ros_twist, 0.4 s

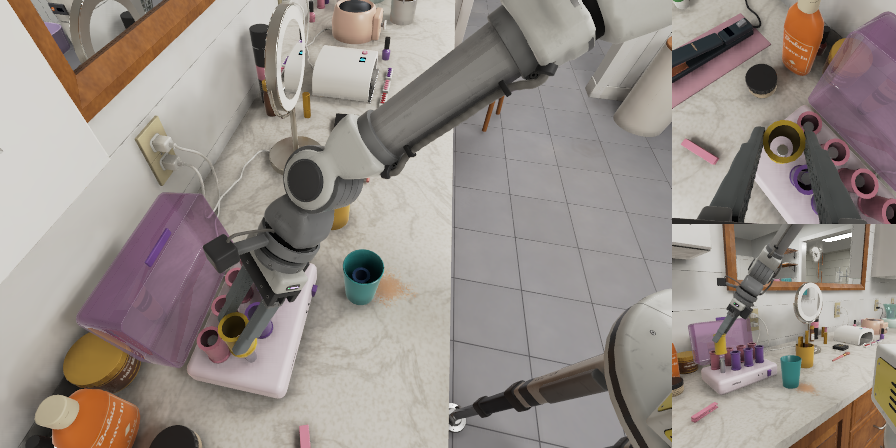R 439 514 1034, 0 58 -81, 100 0 0, 39. Camera 223 501 1484, 51 -34 -79, -54 -84 1

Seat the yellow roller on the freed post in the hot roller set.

twist: {linear: {x: 0.001, y: 0.002, z: -0.015}, angular: {x: 0.00, y: 0.00, z: 0.00}}
gripper: {position: 0.000}
